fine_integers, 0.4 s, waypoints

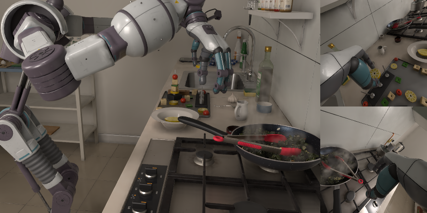R 627 -655 270, -3 -2 -100, 25 -97 1, 76, tips 21 10 153, 30 106 155, 5 106 155. L 783 -3 201, -13 -13 -98, -70 71 0, 25, tips 21 -25 153, 23 -86 155, 9 -55 79. Base. Camera 355 -1470 480, 14 94 -32, 99 -15 0
62689,-65519,26981,31050,3869,-461,7630,2146,961,15333,2956,10611,15470,533,10650,15453,78350,-259,20147,11261,-27533,1060,2518,2097,-2510,15312,2258,-8607,15461,884,-5528,7945,0,0,0

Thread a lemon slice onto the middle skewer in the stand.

62699,-65569,26930,31057,3872,-465,7649,2151,968,15335,2992,10670,15472,540,10565,15473,79827,714,19229,10939,-27669,1035,1064,2215,-3493,15171,2360,-7913,15338,885,-5579,7891,16,4,1
